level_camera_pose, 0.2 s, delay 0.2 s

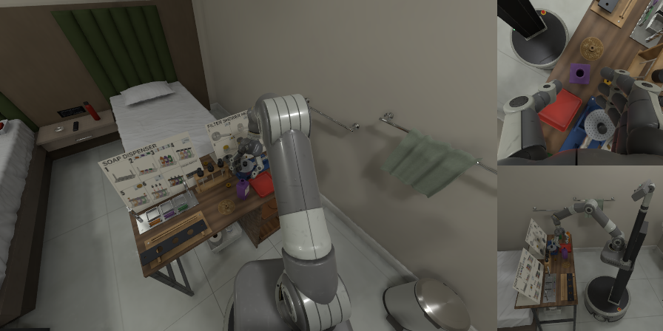R -15 656 562, -21 90 -38, -88 0 47, 65, tips 0 -45 176, 30 44 179, 0 44 178, -30 44 178. Base. Camera 823, 0 74 68, 100 0 0
R496664390479590462412500547065t500500500i500500500m500500500r500500500 B500500500

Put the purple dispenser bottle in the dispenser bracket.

R494676386479590462413500549055t500502500i500496499m500497500r500496499
